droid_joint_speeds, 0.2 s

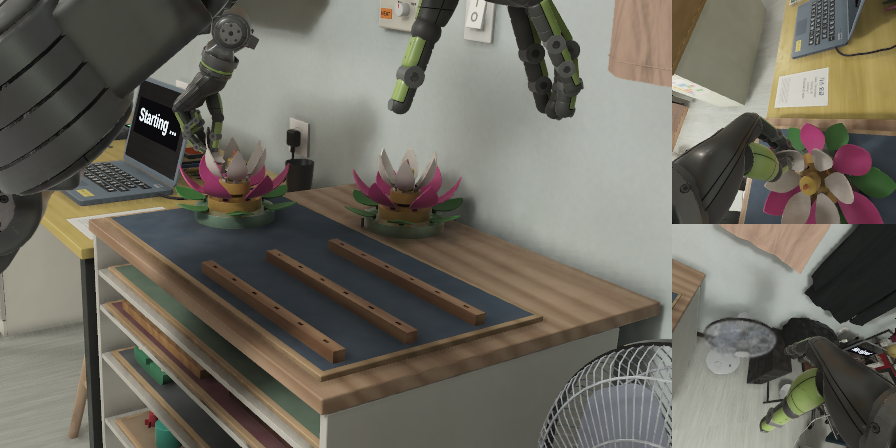R joints 79 79 -42 114 -98 94 -149, 421 -379 387, 0 -1 -100, 100 0 0, 96, tips 15 -12 123, 21 106 124, 4 106 125, -13 107 122, -28 104 102. L joints 53 102 -71 102 83 -92 154, 250 587 139, 22 -12 -97, 85 -47 25, 0, tips 16 -39 124, 24 -52 126, 7 -50 125, -10 -43 56, -22 -42 51. Torso joints 455. Base. Camera 199 -1031 493, 17 94 -29, 99 -17 4

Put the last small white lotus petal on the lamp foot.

[0.00, 0.00, 0.00, 0.00, 0.00, 0.00, 0.00, 0.00, 0.000, 0.000, 0.000, 0.000, 0.000, 0.000, 0.000, 0.000, 0.000, 0.000, 0.000, 0.000, 0.000, 0.000, 0.000, -0.02, -0.03, -0.01, 0.00, -0.04, 0.00, 0.01, 1.00, 0.000, 0.000, 0.000, 0.000, 0.000, 0.000, 0.000, 0.000, 0.000, 0.000, 0.000, 0.000, 0.000, 0.000, 0.000, 0.000, 0.000, 0.000, 0.00]
